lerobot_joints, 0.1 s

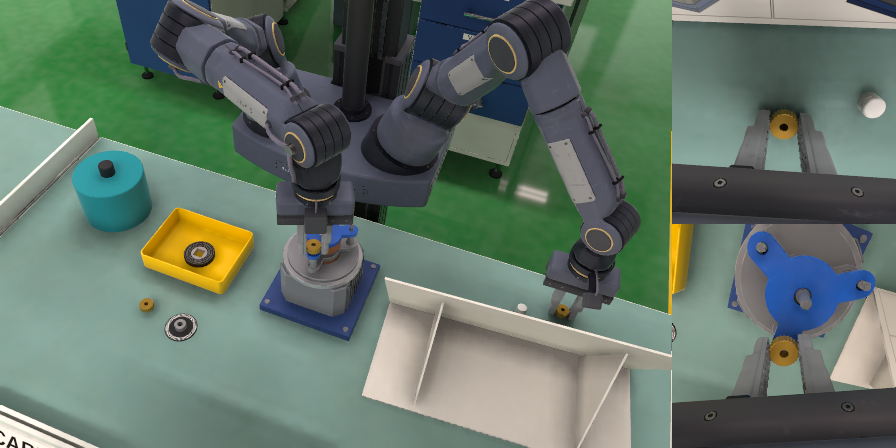R joints -19 62 47 60 -52 91 -141, 488 113 176, 0 0 -100, -40 92 0, 24. L joints 11 33 -53 98 21 44 -67, 326 534 16, 0 0 -100, 1 -100 0, 24. Torso joints 478. Base. Camera 1066 335 916, -64 -21 -74, -36 93 4
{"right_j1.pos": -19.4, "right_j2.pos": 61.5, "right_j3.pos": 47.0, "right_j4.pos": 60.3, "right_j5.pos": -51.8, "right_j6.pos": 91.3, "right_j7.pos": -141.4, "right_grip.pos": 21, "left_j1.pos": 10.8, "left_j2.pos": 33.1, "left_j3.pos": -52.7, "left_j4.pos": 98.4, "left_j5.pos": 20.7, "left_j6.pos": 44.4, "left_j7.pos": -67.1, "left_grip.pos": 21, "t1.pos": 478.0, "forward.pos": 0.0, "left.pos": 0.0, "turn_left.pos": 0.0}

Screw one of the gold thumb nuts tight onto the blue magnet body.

{"right_j1.pos": -21.0, "right_j2.pos": 60.4, "right_j3.pos": 43.0, "right_j4.pos": 59.9, "right_j5.pos": -48.6, "right_j6.pos": 90.0, "right_j7.pos": -120.2, "right_grip.pos": 0, "left_j1.pos": 10.9, "left_j2.pos": 33.1, "left_j3.pos": -52.7, "left_j4.pos": 98.4, "left_j5.pos": 20.8, "left_j6.pos": 44.4, "left_j7.pos": -67.2, "left_grip.pos": 0, "t1.pos": 478.0, "forward.pos": 0.0, "left.pos": 0.0, "turn_left.pos": 0.0}
